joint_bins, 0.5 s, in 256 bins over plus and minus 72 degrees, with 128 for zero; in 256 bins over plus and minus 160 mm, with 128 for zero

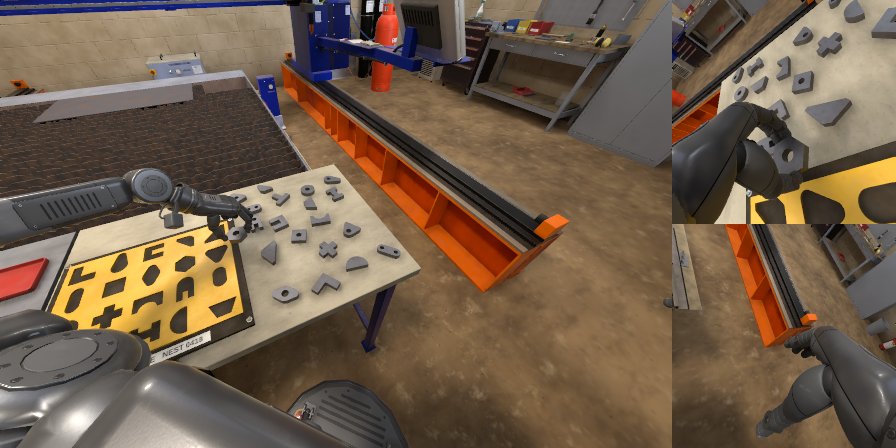R joints 45 114 -37 132 90 -52 33, 331 -399 1063, 0 0 -100, 100 0 0, 96, tips 15 -12 123, 21 106 124, 4 106 125, -13 107 122, -28 104 102. L joints 48 99 -62 110 111 -40 -34, 368 433 928, 0 0 -100, -82 57 0, 44, tips 15 -17 124, 24 -76 126, 6 -76 125, -11 -43 56, -22 -42 51. Torso joints 300. Base. Head 20 45. Camera 82 29 1391, 64 24 -73, 34 -94 -1

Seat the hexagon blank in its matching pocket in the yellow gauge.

128 128 128 128 128 128 128 255 128 128 128 128 128 128 128 128 128 128 128 128 128 128 128 142 147 102 117 166 117 71 77 128 128 128 128 128 128 128 128 128 128 128 128 128 128 128 128 128 128 128 128 128
